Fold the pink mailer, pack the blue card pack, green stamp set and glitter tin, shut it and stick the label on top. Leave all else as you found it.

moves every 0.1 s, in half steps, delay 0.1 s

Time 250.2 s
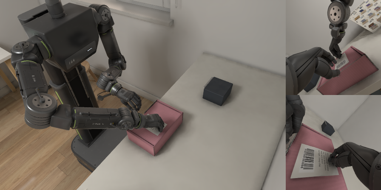C545 R504692395524597508591475532000t512547601i521541603m503543604r490542602l477544592e409621367 L478685416544584468433554550020t519474605i518439606m503443606r490444602l477443592e450686514

Lt539459474i504445481m501446494r496453494l493474495
Ri501502501 Lt518452464i503458479m501442480r496444482l491462486
Lt497460468m501464481r497458479l493469485
Lt491476479i500493493l497479485
Lt492490492i500495495m500495495r500492492
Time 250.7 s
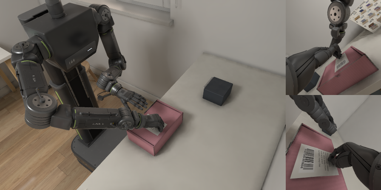C545 R504692395524597508591475532000t512545601i522542604m503543604r490542602l477544592e409621367 L478685416544584468433554550024t552417565i522385588m504376591r485382585l467402577e450686514

Lt495496498m500496495l500495495
R491492495 Li501497496l499498497
R481468482 Li501498497
R467456462 L503502497i500498497
R451462444500502500500 L507504493501500501500t499500500m500499499
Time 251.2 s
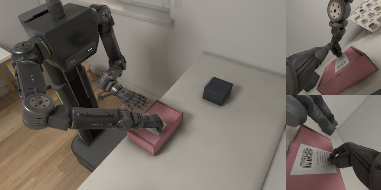C545 R501688392523597508591475532000t512545601i522542604m503543605r490542602l477544592e405619365 L479685416544584468432554550023t547413562i522382585m504372586r485378582l466397571e450686514

R441488435 L517512483501502504500
R442510433 L529522470504502507500
R455524449 L539530457504504510500
R474528469 L544532454504504510500
R490524490 L544532454504504510500
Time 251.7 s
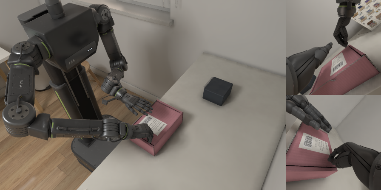C545 R490690379523597508592475531000t512545601i522542604m503543605r490542602l477544592e392624361 L485690409539587470431549553024t547413562i522382584m504371585r485378582l466397571e453685508

R499518501 L543534458504504510500
R499510504 L536542465503504511500
L524554476503504511500e519490483
Rm500501501 L512554487503504508500
R500504503 L506546497503502506500
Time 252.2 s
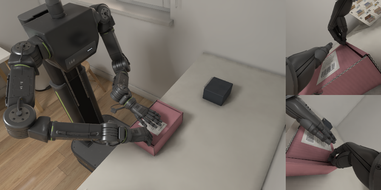C545 R490692379524597508592475531000t512545601i522542604m503543604r490542602l477544592e391626362 L492700401531591472429542556024t547413562i522382584m504371585r485378582l466397571e457683502

L501532501
L500524503
L499516501
Ri500501500 Li501498498
Li501499498
